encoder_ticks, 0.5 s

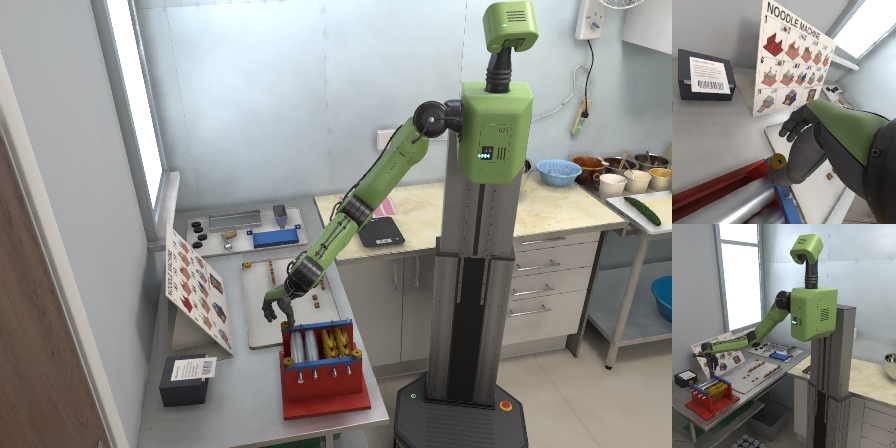R joints 17 37 67 -98 104, 411 -553 999, 1 1 -100, -50 -87 -1, 56, tips 13 9 125, 24 79 126, 6 79 126, -10 41 66. Torso joints 934. Base. Camera 1554 -163 1973, -86 -17 -49, -17 98 -3
2241,2469,2815,928,3235,56,13,9,125,24,79,126,6,79,126,-10,41,66,934,0,0,2048

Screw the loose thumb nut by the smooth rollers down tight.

2195,2474,2879,961,3169,50,15,7,125,24,72,126,6,72,126,-10,41,66,934,0,0,2048
